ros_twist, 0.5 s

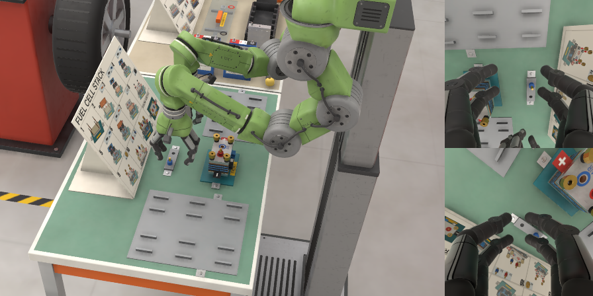R 386 -1 120, -1 -1 -100, -62 79 0, 17, tips 19 -17 147, 18 16 147, -18 17 147, -18 -17 147. L 386 166 128, -1 0 -100, 100 -5 -1, 59, tips 18 38 147, 18 -38 146, -18 -37 146, -18 38 147. Base. Camera 117 1385 1296, 8 -73 -67, -99 -16 5

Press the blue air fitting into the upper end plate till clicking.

right_twist: {linear: {x: 0.084, y: 0.146, z: -0.081}, angular: {x: -0.01, y: 0.00, z: -0.84}}
right_gripper: {position: 0.017}
right_thumb: {thumb_x: 0.000, thumb_y: 0.000, thumb_z: 0.000}
right_index: {index_x: 0.000, index_y: 0.000, index_z: 0.000}
right_middle: {middle_x: 0.000, middle_y: 0.000, middle_z: 0.000}
right_ring: {ring_x: 0.000, ring_y: 0.000, ring_z: 0.000}
left_twist: {linear: {x: 0.144, y: 0.173, z: 0.007}, angular: {x: 0.00, y: 0.00, z: 0.00}}
left_gripper: {position: 0.060}
left_thumb: {thumb_x: 0.000, thumb_y: 0.000, thumb_z: 0.000}
left_index: {index_x: 0.000, index_y: 0.000, index_z: 0.000}
left_middle: {middle_x: 0.000, middle_y: 0.000, middle_z: 0.000}
left_ring: {ring_x: 0.000, ring_y: 0.000, ring_z: 0.000}
cmd_vel: {linear: {x: 0.000, y: 0.000}, angular: {z: 0.000}}
